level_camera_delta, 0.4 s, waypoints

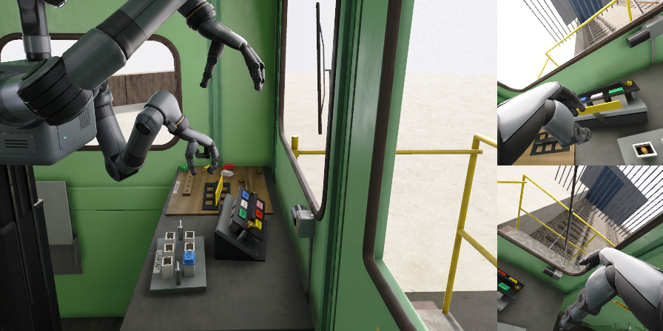R -37 121 947, 0 100 0, 100 0 -6, 96, tips 17 -13 122, 29 106 123, 6 107 125, -18 107 121. L -133 409 1198, 2 100 -2, -93 1 -37, 34, tips 16 -22 124, 26 -72 125, 6 -72 125, -13 -40 67. Base. Camera 639, 0 31 95, 100 -1 0

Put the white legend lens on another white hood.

R500500500 L510526648501481501501t500500500i500500500r500500500 B500500500
